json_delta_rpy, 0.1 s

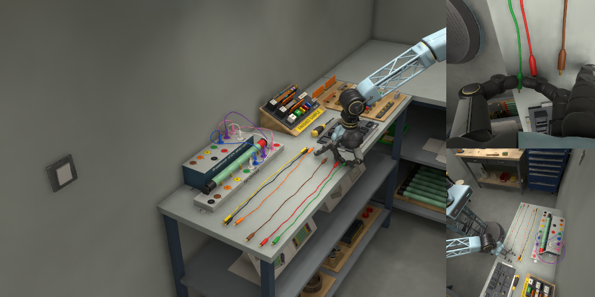R 602 -259 7, 4 -2 -100, 95 -31 5, 4, tips 0 -16 157, 30 119 162, 0 11 160, -30 122 159. Base. Camera 141 1331 1099, 46 -71 -52, -86 -51 -7

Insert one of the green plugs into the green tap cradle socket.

{"arm": {"position": {"x": 0.0, "y": 0.0, "z": 7.7}, "grip": 0.00, "thumb": {"thumb_x": 0.0, "thumb_y": 2.3, "thumb_z": -0.9}, "index": {"index_x": 0.0, "index_y": -3.3, "index_z": 2.4}, "middle": {"middle_x": 0.0, "middle_y": -2.0, "middle_z": -1.5}, "ring": {"ring_x": 0.0, "ring_y": -2.7, "ring_z": 1.9}}}
